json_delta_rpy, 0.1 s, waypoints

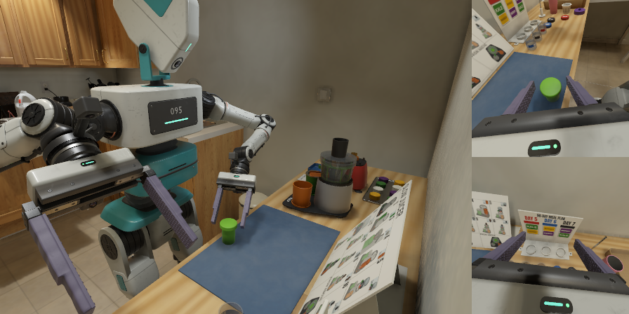R 518 -422 303, 82 -7 -57, -9 -100 0, 128. L 349 -3 75, 27 -75 -60, -94 -34 1, 82. Base. Camera 750 -573 531, -52 79 -33, 83 55 1

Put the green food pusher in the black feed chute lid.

{"right": {"position": {"x": -0.1, "y": 0.8, "z": 0.5}, "rotation": {"roll": -0.2, "pitch": 0.1, "yaw": 0.7}}, "left": {"position": {"x": -0.3, "y": 0.4, "z": 0.9}, "grip": 0.39}, "base": {"forward": 0.1, "left": 0.0, "turn_left": 0.0}}
